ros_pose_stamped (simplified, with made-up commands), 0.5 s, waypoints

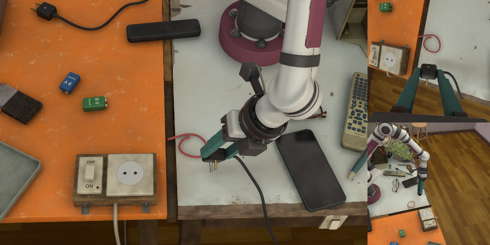R 351 139 99, 8 -37 -93, -70 65 -31, 35. Camera 762 354 874, -45 -32 -83, -62 78 3
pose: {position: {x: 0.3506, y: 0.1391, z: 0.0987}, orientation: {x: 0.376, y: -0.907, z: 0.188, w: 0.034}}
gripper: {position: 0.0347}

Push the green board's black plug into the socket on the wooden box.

pose: {position: {x: 0.3942, y: 0.0954, z: 0.1181}, orientation: {x: 0.533, y: -0.751, z: 0.368, w: 0.132}}
gripper: {position: 0.0000}
